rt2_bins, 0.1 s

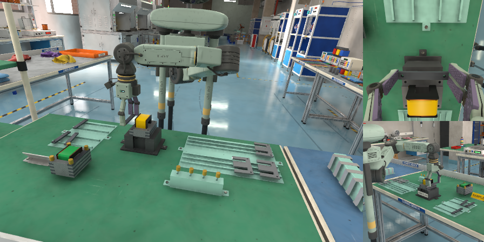R 598 -142 111, 0 0 -100, -100 0 0, 95. Base. Camera 1325 186 466, -90 -14 -42, -18 98 6

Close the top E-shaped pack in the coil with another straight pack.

0 128 132 126 128 128 128 73 128 128 128
